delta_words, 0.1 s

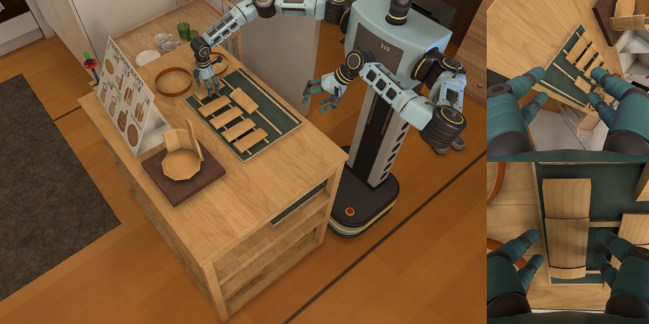R -217 1281 1290, 1 100 0, 61 0 -79, 68, tips 19 -42 131, 19 42 131, -19 42 131, -19 -42 131. L 194 1033 956, -54 84 6, -83 -54 11, 54, tips 18 35 131, 19 -35 131, -19 -35 131, -19 35 131. Base. Camera 1328, -4 82 57, 100 5 0

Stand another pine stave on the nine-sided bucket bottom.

R down 14 tipaway 0 open 1t500500500i500500500m500500500r500499500 L right 0 open 1t500501500i500500500m500500500r500500500 B500500500
